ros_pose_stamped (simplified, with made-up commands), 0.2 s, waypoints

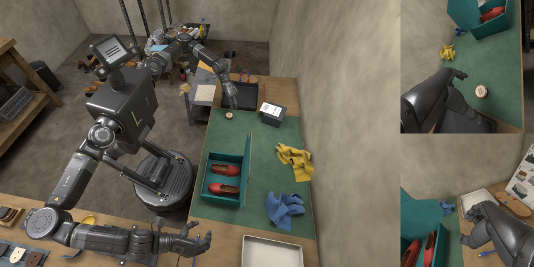R 518 -384 192, 27 74 -61, 94 -34 0, 40, tips 15 20 124, 21 74 125, 4 75 125, -13 75 122, -27 77 109. L 429 338 108, 4 3 -100, -76 65 -1, 96, tips 15 12 123, 24 -103 125, 6 -105 126, -10 -40 66, -21 -39 60. Base. Camera 596 -494 981, -24 53 -81, 94 34 -5
right_pose: {position: {x: 0.5179, y: -0.3842, z: 0.1919}, orientation: {x: -0.737, y: -0.514, z: -0.361, w: 0.252}}
right_gripper: {position: 0.0399}
right_thumb: {thumb_x: 0.0152, thumb_y: 0.0196, thumb_z: 0.1239}
right_index: {index_x: 0.0209, index_y: 0.0745, index_z: 0.1252}
right_middle: {middle_x: 0.0038, middle_y: 0.0745, middle_z: 0.1251}
right_ring: {ring_x: -0.0126, ring_y: 0.0752, ring_z: 0.1215}
right_little: {little_x: -0.0273, little_y: 0.0771, little_z: 0.1091}
left_pose: {position: {x: 0.4293, y: 0.3377, z: 0.1079}, orientation: {x: -0.419, y: 0.908, z: 0.007, w: 0.024}}
left_gripper: {position: 0.0960}
left_thumb: {thumb_x: 0.0151, thumb_y: 0.0118, thumb_z: 0.1231}
left_index: {index_x: 0.0238, index_y: -0.1030, index_z: 0.1252}
left_middle: {middle_x: 0.0063, middle_y: -0.1048, middle_z: 0.1257}
left_ring: {ring_x: -0.0098, ring_y: -0.0400, ring_z: 0.0665}
left_little: {little_x: -0.0209, little_y: -0.0389, little_z: 0.0596}
base: {forward: 0.0000, left: 0.0000, turn_left: 0.000}

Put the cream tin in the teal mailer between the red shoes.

right_pose: {position: {x: 0.5178, y: -0.3840, z: 0.1920}, orientation: {x: -0.736, y: -0.514, z: -0.361, w: 0.252}}
right_gripper: {position: 0.0403}
right_thumb: {thumb_x: 0.0153, thumb_y: 0.0192, thumb_z: 0.1239}
right_index: {index_x: 0.0209, index_y: 0.0749, index_z: 0.1251}
right_middle: {middle_x: 0.0038, middle_y: 0.0747, middle_z: 0.1251}
right_ring: {ring_x: -0.0127, ring_y: 0.0750, ring_z: 0.1215}
right_little: {little_x: -0.0273, little_y: 0.0776, little_z: 0.1096}
left_pose: {position: {x: 0.4340, y: 0.3327, z: 0.0885}, orientation: {x: -0.419, y: 0.908, z: 0.007, w: 0.024}}
left_gripper: {position: 0.0790}
left_thumb: {thumb_x: 0.0151, thumb_y: -0.0012, thumb_z: 0.1241}
left_index: {index_x: 0.0238, index_y: -0.0920, index_z: 0.1252}
left_middle: {middle_x: 0.0063, middle_y: -0.0938, middle_z: 0.1248}
left_ring: {ring_x: -0.0101, ring_y: -0.0406, ring_z: 0.0662}
left_little: {little_x: -0.0206, little_y: -0.0389, little_z: 0.0596}
base: {forward: 0.0000, left: 0.0003, turn_left: 0.000}
